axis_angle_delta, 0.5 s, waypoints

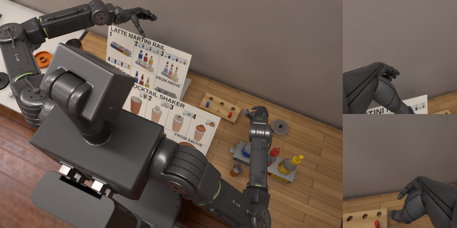R 496 -341 216, 32 50 -80, 84 -54 0, 15, tips 12 20 105, 12 59 105, 6 36 62, -8 33 55, -18 33 50. L 578 150 410, 1 -77 -64, -100 -1 0, 81, tips 13 10 103, 18 -89 104, 3 -90 105, -11 -90 102, -23 -88 86. Base. Camera -84 -248 1243, 38 17 -91, 41 -91 0

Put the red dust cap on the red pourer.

right position: 1.3 2.7 -11.7; rotation: -0.81 0.49 0.33 6.3; gripper: 1.5; thumb: 0.0 0.0 0.0; index: 0.0 -0.1 0.0; middle: 0.0 0.0 0.0; little: 0.0 0.0 0.0
left position: 0.0 0.0 0.0; rotation: -0.99 0.05 -0.10 0.1; thumb: 0.0 0.0 0.0; little: -0.1 0.0 0.0
base: 0.0 0.0 0.0
